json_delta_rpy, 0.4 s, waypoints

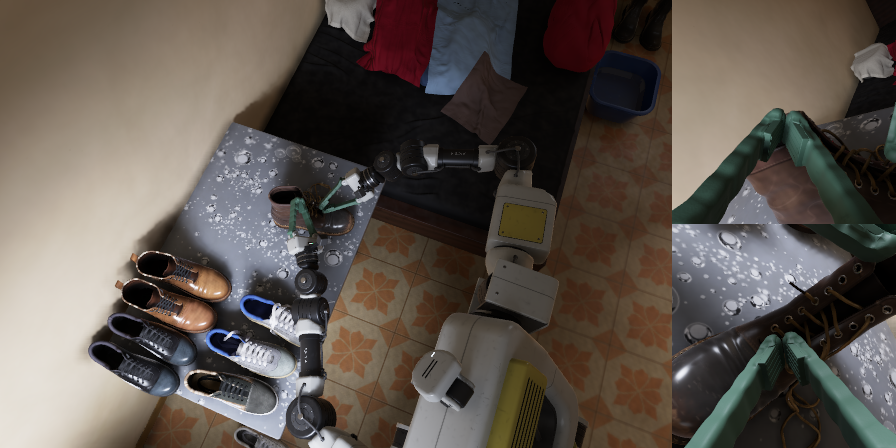R 678 -431 96, 64 57 -51, 72 -23 65, 0. L 738 -380 188, 54 -84 4, -58 -40 -71, 0. Camera 352 135 1540, 17 -34 -93, -93 -38 -4

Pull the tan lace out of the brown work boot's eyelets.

{"right": {"position": {"x": -0.7, "y": -4.9, "z": -3.9}, "rotation": {"roll": -12.5, "pitch": -1.4, "yaw": 10.9}}, "left": {"position": {"x": 0.0, "y": -1.1, "z": -10.2}, "rotation": {"roll": 0.8, "pitch": 0.5, "yaw": -0.1}}}
